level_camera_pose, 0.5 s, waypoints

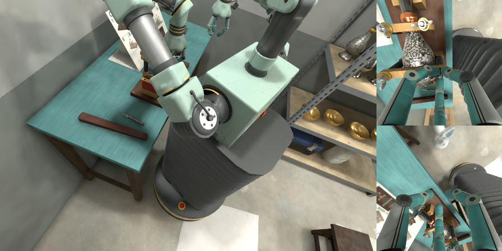R 231 492 913, 0 100 0, 10 0 -100, 28, tips 0 -22 147, 19 11 147, -19 11 147. L 26 538 676, 0 100 1, 100 0 8, 12, tips 0 13 148, 10 -2 144, -17 -8 147. Base. Camera 1522, 15 83 54, 98 -18 0
R558623478500600500510500400028t500500500i500500500m500500500 L507635419500600501600500508012t500500500i500500500m500500500 B500500500

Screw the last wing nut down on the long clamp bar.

Rt500500499i499499500 L506635418500600500599500510034t500513498i511490502m496497500
